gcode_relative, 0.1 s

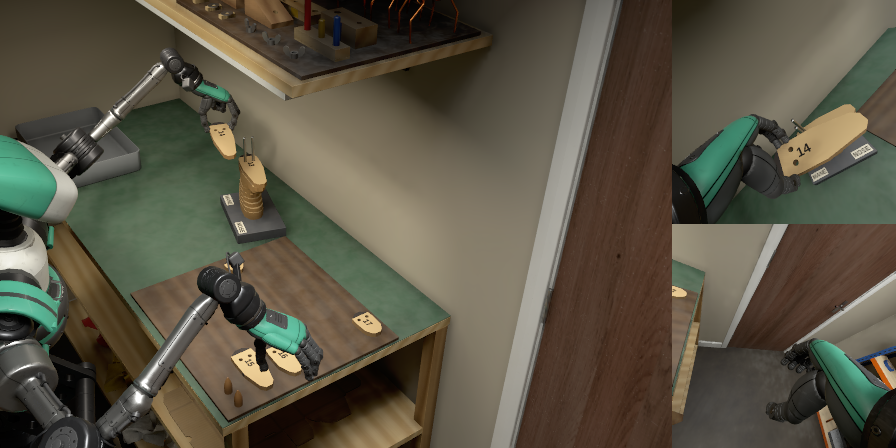R 524 -362 278, 1 0 -100, 98 -21 1, 61, tips 15 9 124, 21 85 126, 4 85 125, -12 86 122, -28 88 109. L 539 554 291, 2 0 -100, -100 -8 -2, 48, tips 15 -14 124, 24 -77 125, 6 -76 125, -10 -43 56, -22 -42 51. Base. Camera 316 -1338 1248, 24 80 -56, 96 -26 3

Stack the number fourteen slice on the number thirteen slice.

T1 G91 G1 X0.0 Y0.0 Z0.0 A0.0 B0.0 C0.0 S62.1
T2 G91 G1 X-0.6 Y3.2 Z-1.2 A0.0 B0.0 C0.0 S32.7
